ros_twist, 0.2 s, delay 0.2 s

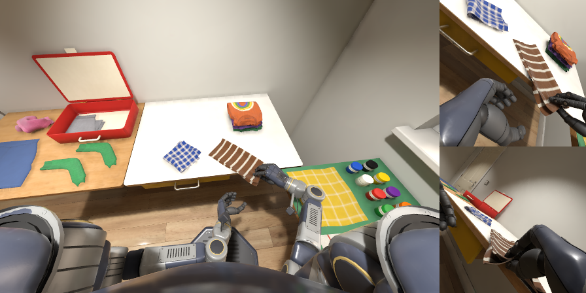R 404 -175 782, 43 56 -70, 43 56 71, 0, tips 13 39 125, 22 50 126, 2 49 126, -13 47 122, -28 49 110. L 286 -82 776, 49 -78 -39, -72 -61 34, 46, tips 15 -16 124, 21 -78 125, 4 -77 125, -13 -78 122, -27 -80 110. Base. Head 0 54. Camera 104 0 1430, 58 0 -81, 0 -100 0

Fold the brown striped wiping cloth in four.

right_twist: {linear: {x: 0.003, y: 0.003, z: 0.036}, angular: {x: -0.13, y: 0.09, z: 0.00}}
right_gripper: {position: 0.000}
right_thumb: {thumb_x: 0.000, thumb_y: 0.000, thumb_z: 0.000}
right_index: {index_x: 0.000, index_y: 0.000, index_z: 0.000}
right_middle: {middle_x: 0.000, middle_y: 0.000, middle_z: 0.000}
right_ring: {ring_x: 0.000, ring_y: 0.000, ring_z: 0.000}
right_little: {little_x: 0.000, little_y: 0.000, little_z: 0.000}
left_twist: {linear: {x: 0.000, y: 0.000, z: 0.000}, angular: {x: 0.00, y: 0.00, z: 0.00}}
left_gripper: {position: 0.046}
left_thumb: {thumb_x: 0.000, thumb_y: 0.000, thumb_z: 0.000}
left_index: {index_x: 0.000, index_y: 0.000, index_z: 0.000}
left_middle: {middle_x: 0.000, middle_y: 0.000, middle_z: 0.000}
left_ring: {ring_x: 0.000, ring_y: 0.000, ring_z: 0.000}
left_little: {little_x: 0.000, little_y: 0.000, little_z: 0.000}
cmd_vel: {linear: {x: 0.000, y: 0.000}, angular: {z: 0.00}}
head: {pan: 0.00, tilt: 0.00}
